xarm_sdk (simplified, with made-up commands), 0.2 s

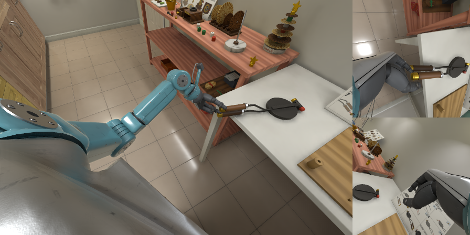R 624 -241 290, 49 11 -87, 84 19 50, 12, tips 15 28 124, 15 67 126, 6 44 74. L 561 142 66, 29 -94 -20, -21 -27 94, 19, tips 15 -23 124, 15 -71 126, 6 -43 74. Base. Head 38 52. Camera 140 46 521, 48 38 -79, 62 -79 0
right.set_servo_cartesian([624.0, -240.6, 290.0, 150.0, 0.0, 103.0])
right.set_gripper_position(108)
right.move_thumb(14.9, 28.1, 124.1)
right.move_index(15.0, 67.1, 126.0)
right.move_middle(6.1, 43.5, 74.1)
left.set_servo_cartesian([561.3, 142.4, 66.2, 102.1, -15.9, 13.9])
left.set_gripper_position(164)
left.move_thumb(15.5, -23.4, 124.1)
left.move_index(15.1, -70.8, 125.6)
left.move_middle(6.1, -43.1, 73.6)
base.move(0.0, 0.0, 0.0)
head.move(38.0, 52.4)

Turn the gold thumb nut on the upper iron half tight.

right.set_servo_cartesian([624.0, -240.7, 290.0, 150.0, 0.0, 103.0])
right.set_gripper_position(109)
right.move_thumb(14.9, 28.0, 124.8)
right.move_index(15.6, 66.8, 126.0)
right.move_middle(6.0, 43.9, 74.0)
left.set_servo_cartesian([560.6, 142.6, 65.5, 102.3, -16.1, 13.8])
left.set_gripper_position(156)
left.move_thumb(15.4, -24.4, 124.1)
left.move_index(15.1, -68.6, 125.6)
left.move_middle(6.1, -43.0, 73.2)
base.move(0.1, -0.2, 0.0)
head.move(38.1, 52.4)
